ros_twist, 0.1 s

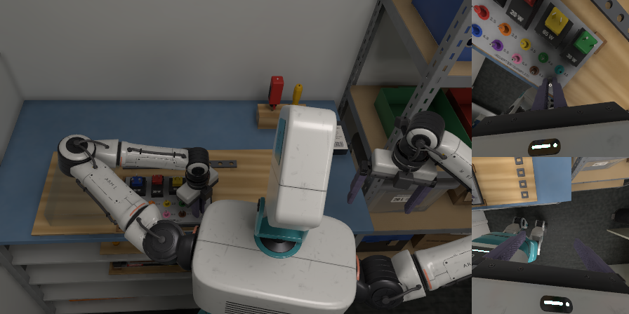R 239 -240 1213, 0 0 -100, 0 -100 0, 128. L 304 226 909, 0 0 -100, 85 -53 0, 11. Base. Camera -352 70 2030, 62 5 -78, 16 -98 7

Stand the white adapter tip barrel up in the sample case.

right_twist: {linear: {x: 0.000, y: 0.000, z: 0.000}, angular: {x: 0.00, y: 0.00, z: 0.00}}
right_gripper: {position: 0.128}
left_twist: {linear: {x: 0.000, y: 0.000, z: 0.000}, angular: {x: 0.00, y: 0.00, z: 0.00}}
left_gripper: {position: 0.021}
cmd_vel: {linear: {x: 0.000, y: 0.000}, angular: {z: 0.00}}
